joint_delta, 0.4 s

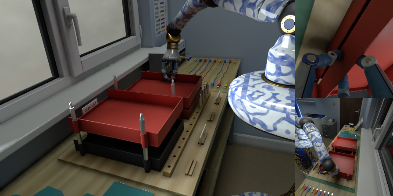R joints 34 70 -4 55 22 69 -137, 555 -274 88, 0 36 -93, 0 93 36, 0, tips 0 -12 145, 4 1 145, -5 2 145. Torso joints 584. Base. Camera 152 784 519, 41 -81 -42, -90 -42 -8

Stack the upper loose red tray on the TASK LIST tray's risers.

R506509504480502522501540t500528481i465481464m534482465 B500500500
